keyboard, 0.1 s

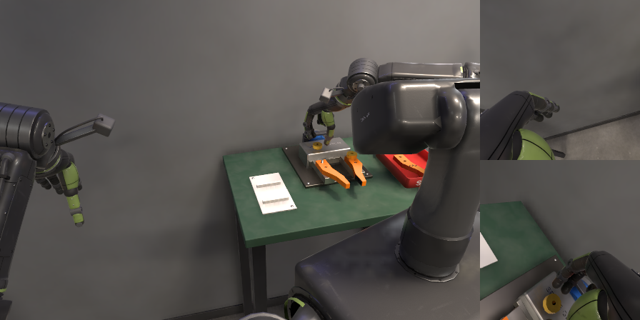R 200 439 823, 0 100 -1, -58 1 82, 40, tips 15 19 124, 24 74 125, 6 74 126, -10 41 66, -22 39 60. L -330 363 477, 0 100 0, 46 0 -89, 96, tips 15 12 123, 21 -106 124, 4 -106 125, -13 -107 122, -28 -104 102. Base. Camera 545, -3 52 85, 100 6 0

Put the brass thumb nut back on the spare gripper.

R> w4 q5
